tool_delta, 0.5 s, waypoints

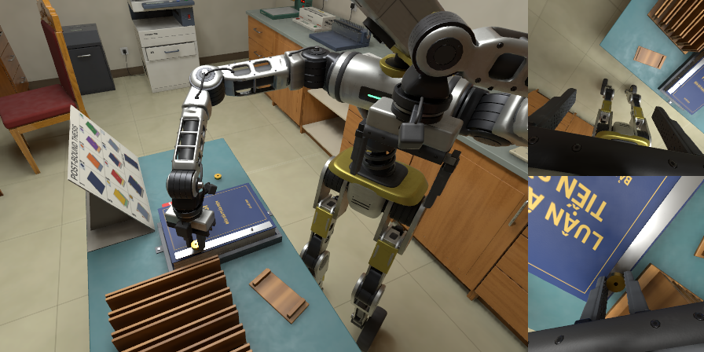R -176 669 523, 0 100 0, 95 0 -30, 25. L 203 322 375, 0 100 0, -77 0 63, 110. Base. Camera 755, 0 64 77, 100 -1 0

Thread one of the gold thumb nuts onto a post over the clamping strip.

R500500506500500500490 B500500500
